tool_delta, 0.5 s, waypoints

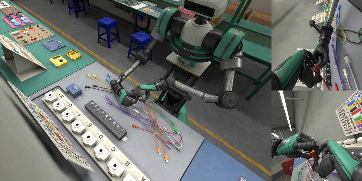R 53 694 532, 90 19 -38, -25 -49 -84, 4, tips 18 33 106, 18 60 108, 6 45 63, -10 42 56, -22 42 51. L 44 680 534, -47 68 -56, 88 32 -35, 11, tips 17 -29 106, 18 -65 107, 6 -44 74, -10 -40 66, -22 -39 60. Base. Camera 796, 4 74 67, 100 -6 0

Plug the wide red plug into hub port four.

R500500500500500500496t502518489i504482489m500499501r500500500l500500500 L501501502t500500500i500500500m500500500r500500500l500500500 B500500500
